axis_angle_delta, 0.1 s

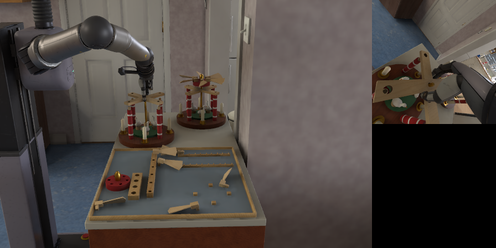R 393 37 174, 1 0 -100, 1 100 0, 42, tips 13 11 104, 19 65 105, 6 65 105, -8 36 47. Base. Camera 503 -1403 598, 3 94 -35, 100 -4 -1

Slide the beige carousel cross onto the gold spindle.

position: 0.1 0.0 -0.6; gripper: 2.6; thumb: 0.2 2.2 -0.4; index: 0.0 -1.0 -0.1; middle: -0.1 -1.1 -0.3; ring: 0.0 0.0 0.0
